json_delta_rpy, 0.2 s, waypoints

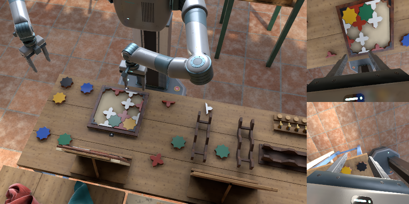R 370 -513 138, 0 0 -100, -91 42 0, 85. L 396 26 137, 0 0 -100, -4 -100 0, 85. Base. Camera 1257 333 1429, -51 -12 -85, -22 97 -1

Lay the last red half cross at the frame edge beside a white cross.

{"right": {"position": {"x": 34.1, "y": 11.4, "z": -6.2}, "rotation": {"roll": 0.1, "pitch": 0.0, "yaw": 9.7}}, "left": {"position": {"x": 0.5, "y": 25.1, "z": -8.6}, "rotation": {"roll": 0.1, "pitch": 0.3, "yaw": 0.1}, "grip": 0.38}}
